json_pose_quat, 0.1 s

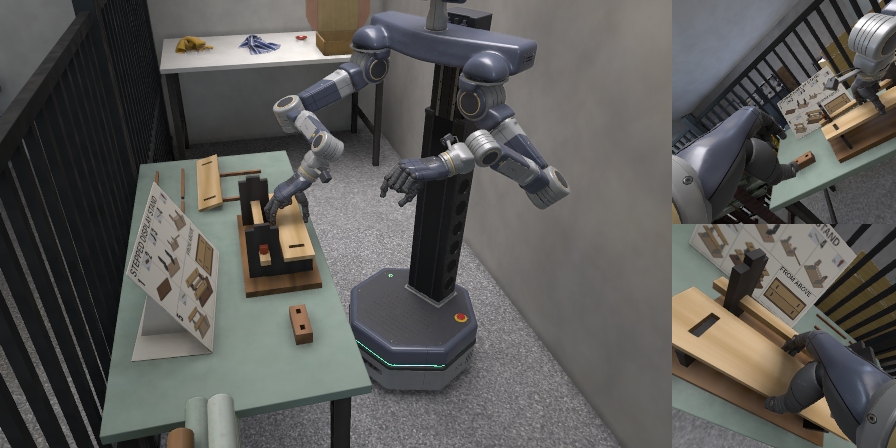R 564 -50 100, 3 2 -100, 86 -51 1, 75, tips 15 3 124, 24 93 126, 6 92 125, -10 43 56, -22 41 51. L 481 252 271, 47 -27 -84, -72 43 -54, 25, tips 15 -19 124, 15 -75 125, 7 -44 74, -10 -40 66, -21 -39 59. Base. Camera 1350 951 916, -58 -60 -55, -72 69 0
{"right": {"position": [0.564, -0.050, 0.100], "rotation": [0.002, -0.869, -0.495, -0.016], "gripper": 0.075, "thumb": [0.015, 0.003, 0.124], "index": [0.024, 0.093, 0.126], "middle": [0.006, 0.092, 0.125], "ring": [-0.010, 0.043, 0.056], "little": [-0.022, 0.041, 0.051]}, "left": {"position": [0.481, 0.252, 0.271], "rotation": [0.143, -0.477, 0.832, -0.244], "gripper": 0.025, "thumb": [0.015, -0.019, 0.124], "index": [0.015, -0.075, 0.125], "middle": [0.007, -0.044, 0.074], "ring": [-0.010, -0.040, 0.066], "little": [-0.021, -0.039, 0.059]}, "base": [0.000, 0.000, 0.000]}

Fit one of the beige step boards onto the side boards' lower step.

{"right": {"position": [0.564, -0.050, 0.096], "rotation": [-0.002, -0.868, -0.497, -0.010], "gripper": 0.059, "thumb": [0.015, 0.026, 0.123], "index": [0.024, 0.083, 0.127], "middle": [0.006, 0.080, 0.124], "little": [-0.021, 0.041, 0.051]}, "left": {"middle": [0.007, -0.044, 0.075], "little": [-0.022, -0.039, 0.059]}}
